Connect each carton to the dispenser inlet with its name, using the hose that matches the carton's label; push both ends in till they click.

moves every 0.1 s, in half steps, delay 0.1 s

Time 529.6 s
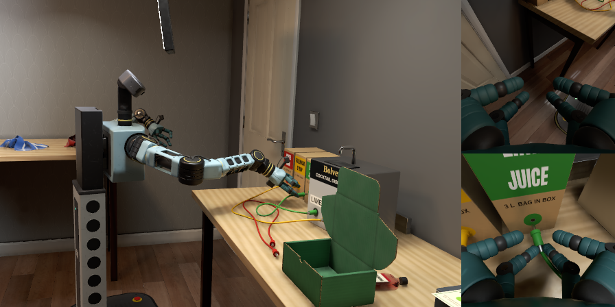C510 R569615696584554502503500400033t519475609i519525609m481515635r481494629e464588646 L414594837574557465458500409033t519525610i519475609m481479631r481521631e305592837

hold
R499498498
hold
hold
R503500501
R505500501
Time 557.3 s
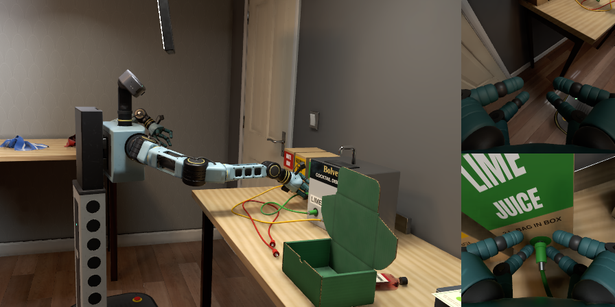C510 R583616697582545536524531408033t519475609i519525609m481520627r481484632e466589650 L415594836574557465458500409033t519525610i519475609m481479631r481521631e305592837

Rm500510499r500485501
Rm500500499r500490502
Rm500495500r500498502
Rm500493500r500507502
Rr500509502
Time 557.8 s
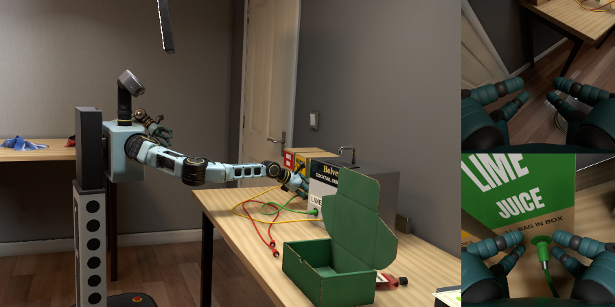C510 R583615697582545536524531408033t519475609i519525609m481526627r481472634e466589650 L414594836574557465458500409033t519525610i519475609m481479631r481521631e305592837

Rr500509501
Rm500497500r500508500
Rm500494500
Rm500492500
Rm500491500
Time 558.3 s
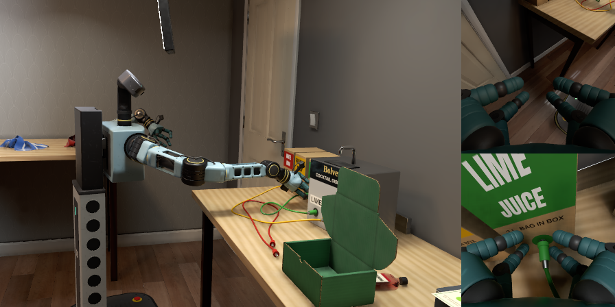C510 R582615697582545537524531408033t519475609i519525609m481523628r481478635e466589650 L414594837574557465458500409033t519525610i519475609m481479631r481521631e305592837

Rr500504500
Rm500494499r500504500
R498498501m500497498r500504500
R494500497500498500500m500499497
R484500493500496500500m500501497r500504500
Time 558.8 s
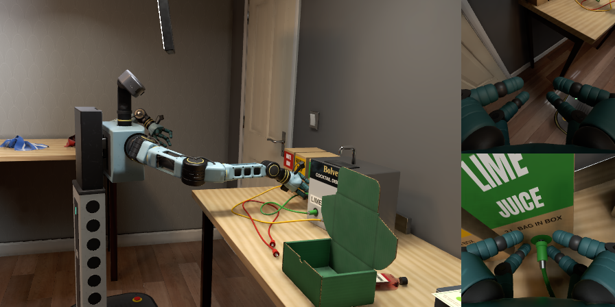C510 R583615697582545536524531408033t519475609i519525609m481520628r481481635e466589649 L414594836574557465458500409033t519525610i519475609m481479631r481521631e305592838

R472500484500494500500m500503497r500503500
R466498480500492500500m500503498
R469498483500492500500m500503500
R478500490m500500503
R488500495m500496503
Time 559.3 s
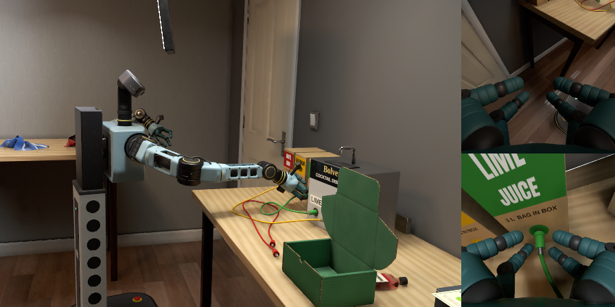C510 R578616694580545540528531409033t519475609i519525609m481524625r481485635e463588645 L414594836574557465458500409033t519525610i519475609m481479631r481521631e305592837

R495500499500498500500m500495503
Rm500498503
R497498499m500500503
hold
Rm500492501r500511496
Rm500490501r500510496
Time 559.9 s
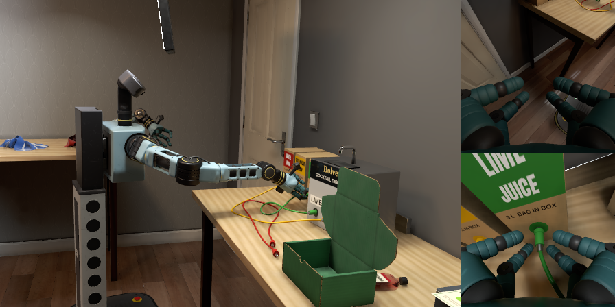C510 R577616694580545541529531409033t519475609i519525609m481521631r481485635e462588644 L414594837574557465458500409033t519525610i519475609m481479631r481521631e305592837

Rm500489500r500507496
Rm500490499r500503497
Rm500486497r500501497
Rm500486496r500502497
Rr500506496
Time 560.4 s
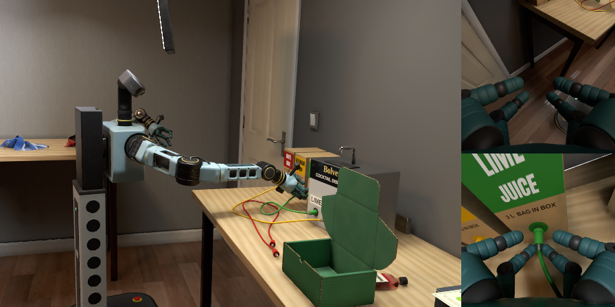C510 R577616694579545541529531409033t519475609i519525609m481511632r481489632e462588643 L414594836574557465458500409033t519525610i519475609m481479631r481521631e305592837

Rr500511494
Rm500491497r500514493
Rr500514494
hold
hold
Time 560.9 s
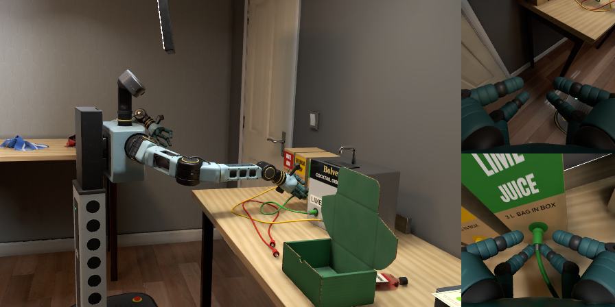C510 R577616694579545541529531409033t519475609i519525609m481509632r481488631e462588644 L415594836574557465458500409033t519525610i519475609m481479631r481521631e305592837

hold
R506498503
R514498508499500498500
R515496510488500495500
R511496512479500491500
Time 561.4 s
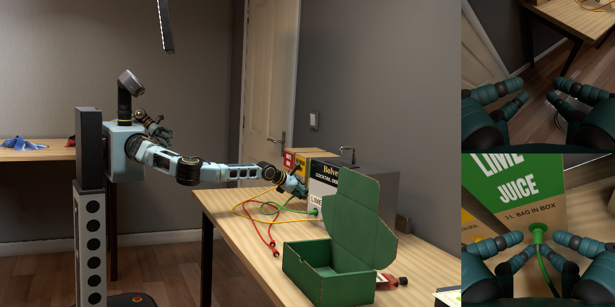C510 R577616694579545541529531409033t519475609i519525609m481510632r481489631e462588644 L414594836574557465458500409033t519525610i519475609m481479631r481521631e305592837

R510498513470500487500
R508498514467500487500
R509498516464500486500
R509498516464500486500r500511496
R509498516464500486500
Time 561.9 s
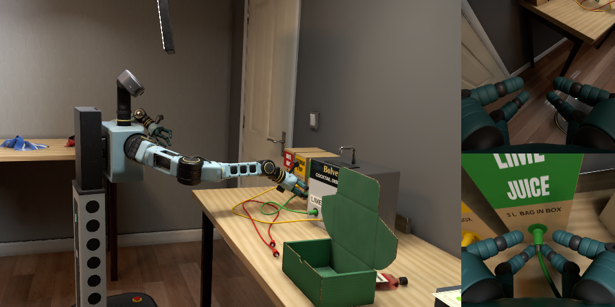C510 R578616694582548531530510405033t519475609i519525609m481510632r481490630e463588646 L414593836574557465458500409033t519525610i519475609m481479631r481521631e305592838

R509498516463500484500
R509498516463498484500
R510500517463498484500
R510500517464498486500e512502516
R510500517467498487500e512502516
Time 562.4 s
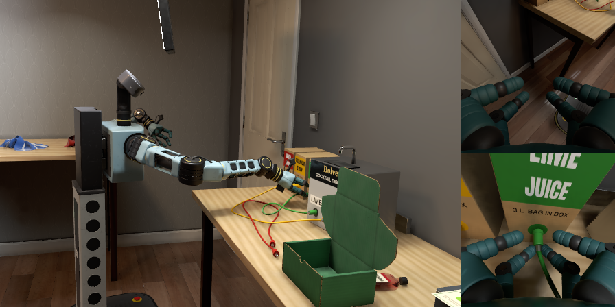C510 R578616696586547519530482406033t519475609i519525609m481510632r481490630e465588647 L414593836574557465458500409033t519525610i519475609m481479631r481521631e305592837

R510500513475500489500e510496513
Re509500511
R508498509495498496500
hold
hold
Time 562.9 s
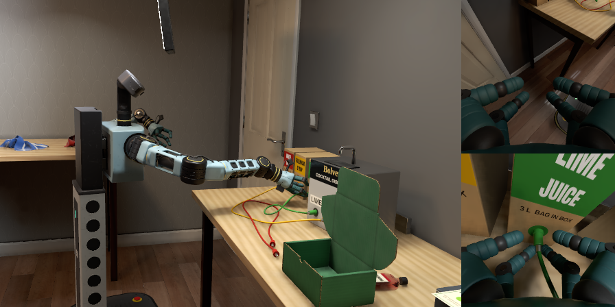C510 R578616697589545511528466410033t519475609i519525609m481510632r481490630e466588649 L414593836574557465458500409033t519525610i519475609m481479631r481521631e305592838

hold
R499498503
R492500498
R489500497
hold
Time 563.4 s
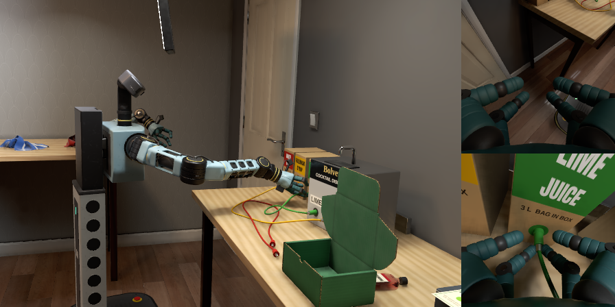C510 R578616697589544512529466411033t519475609i519525609m481510632r481491630e465588648 L414594837574557465458500409033t519525610i519475609m481479631r481521631e305592837

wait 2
Rr500509496
hold
Rm500511500r500491499
Rm500509499r500492498
Rm500508498r500492498
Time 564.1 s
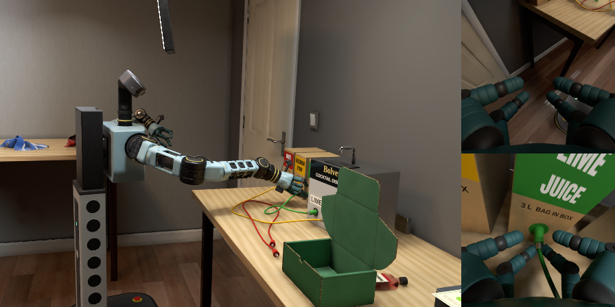C510 R577617696589544512529466411033t519475609i519525609m481511632r481491630e465588647 L415594837574557465458500409033t519525610i519475609m481479631r481521631e305592837

Rm500508499r500488500
Rm500504500r500493502
hold
Rr500500502
hold
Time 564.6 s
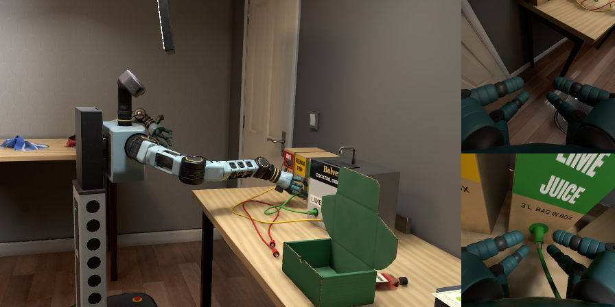C510 R577616696589544512529466411033t519475609i519525609m481521632r481478631e465588647 L414594837574557465458500409033t519525610i519475609m481479631r481521631e305592837

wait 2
R494490497 L505500493
R490480494503500501500 L516502484500502500500
R481466490507502505500m500500499 L531504470500504500500
R471456486511502512500 L549508456499508498500
R459448484517500518500 L567510441499510498500
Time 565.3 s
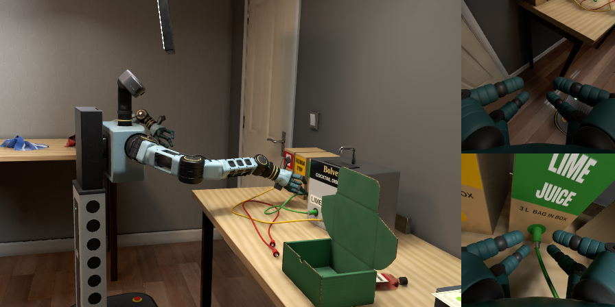C510 R575613695588545513529468410033t519475609i519525609m481521631r481479631e464587646 L418594834574557464457500410033t519525610i519475609m481479631r481521631e306591839

R445444485521496520500 L583512427499512498500
R428450491521488520500 L594514419501512497500
R411458498518480520500 L598514414500514496500
R391468507513470515500 L599514411498514497500
R377476515510460513500 L601514410498514497500
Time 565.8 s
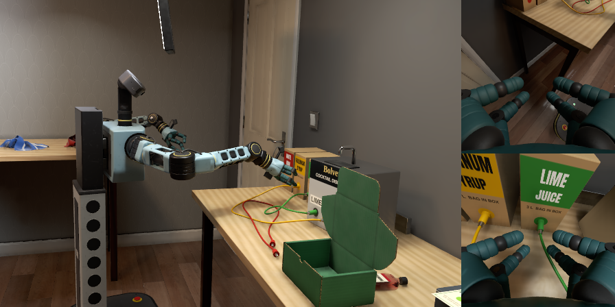C510 R562603694581554524538484409033t519475609i519525609m481521631r481479631e456581637 L436597818571557458449500414033t519525610i519475609m481479631r481521631e321582852

R365482522508454509500 L601514410498514497500
R360484525507450508500 L601514410499514494500e644454535
R358484526506450506500 L601514410497514495500e648460521
R358482526506450506500 L600512413500512496500e647462508
R359482528504450507500 L600514413498512497500e648468493
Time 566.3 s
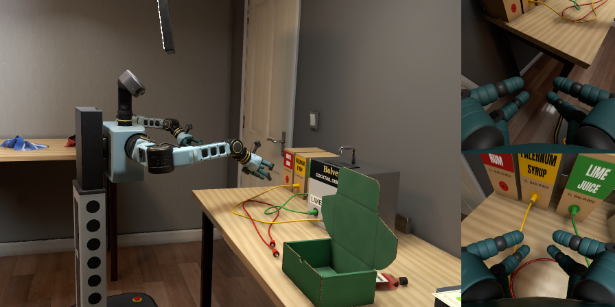C510 R534600699566556550565491425033t519475609i519525609m481521631r481479631e438574626 L457600800566555449440499420033t519525610i519475609m481479631r481521631e349572862

R357484529504448507500 L602514412498512497500
R357484529504448507500e427506482 L601514415498512497500
R357484529504448507500e431516484 L597514417500512496500
R359484528505448509500 L586510425500512496500
R362484528502448508500 L573508438498510497500
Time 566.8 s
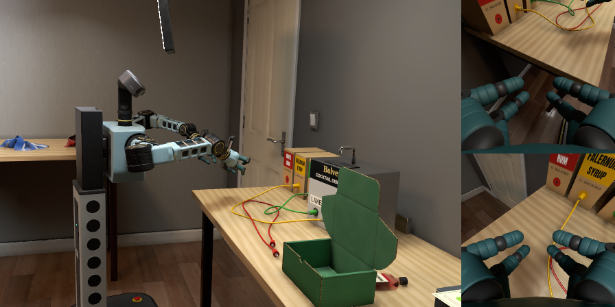C510 R505597705543557570587495451033t519475609i519525609m481521631r481479631e421573621 L478604782562554443432499426033t519525610i519475609m481479631r481521631e379567858

R374484526502454508500 L554506453498506497500
R391486523501460506500 L536504470
R416490518501468506500 L519502485
R441492513502478503500 L508500493
R466496508502486503500
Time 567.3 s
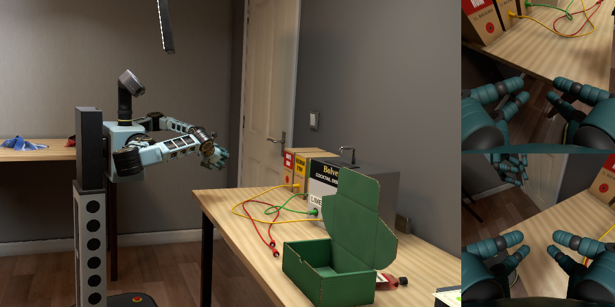C510 R482594710520557579597499476033t519475609i519525609m481521631r481479631e412576620 L488605773560553440430500429033t519525610i519475609m481479631r481521631e393569852

hold
hold
L498498501500502500500
hold
hold
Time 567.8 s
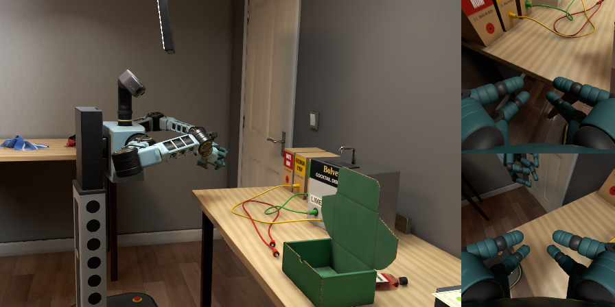C510 R479594711516557581598500481033t519475609i519525609m481521631r481479631e411577620 L488605773560553440429500429033t519525610i519475609m481479631r481521631e393569852

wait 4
L497498502
hold
L497498502
hold
L497500502
hold
hold
B500498498
B499490494
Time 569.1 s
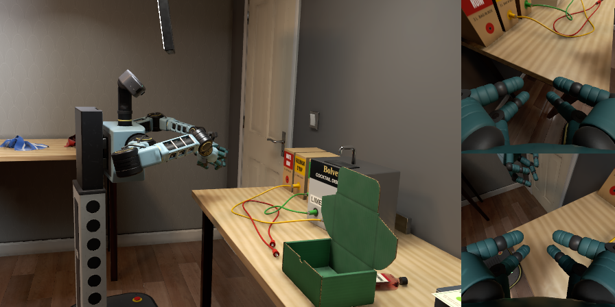C510 R479594711516557581598501481033t519475609i519525609m481521631r481479631e411577620 L488605773560553440429500429033t519525610i519475609m481479631r481521631e393569852

B497480487
B495470480
B494460473
B493452468
B491446463
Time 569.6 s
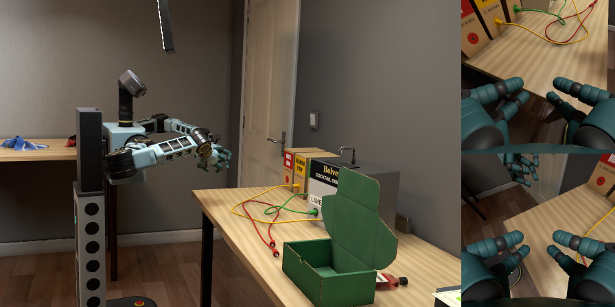C510 R481594694520557579597500475033t519475609i519525609m481521631r481479631e408577607 L493605756556553436425500434033t519525610i519475609m481479631r481521631e404569839

B490442460
B490439458
B490438458
B490439459
B491442461
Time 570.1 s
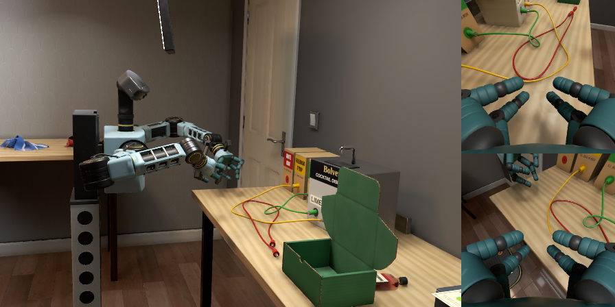C510 R483594647532557576592501461033t519475609i519525609m481521631r481479631e398577572 L504605706546553429416500445033t519525610i519475609m481479631r481521631e427569802

B492447464
B493454469
B494463475
B495472481
B497482488
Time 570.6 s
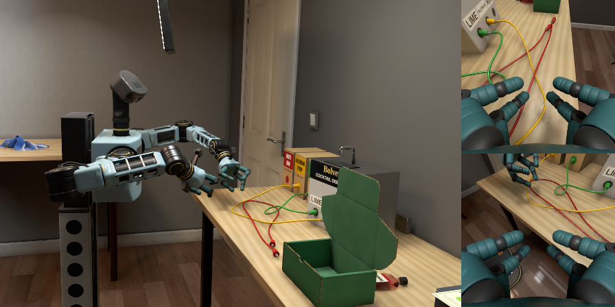C510 R479594607541557572587501450033t519475609i519525609m481521631r481479631e385577544 L507605663537553424410500456033t519525610i519475609m481479631r481521631e443569769

B500491494
B504491493
B510481485
B516466474
B520455465
